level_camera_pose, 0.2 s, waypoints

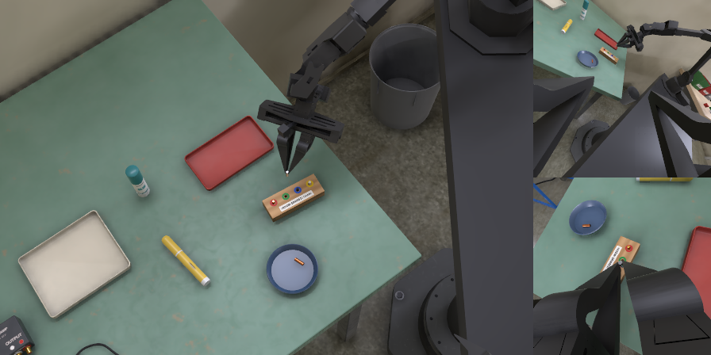R -36 1167 554, -25 76 -60, -93 -1 37, 4. L 176 1009 180, -38 39 84, 77 -38 52, 66. Camera 1250, -6 91 41, 100 7 0
R491792389475576440407499537004 L544752295462539584577462552066

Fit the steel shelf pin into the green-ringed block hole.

R491792389475576440407499537000
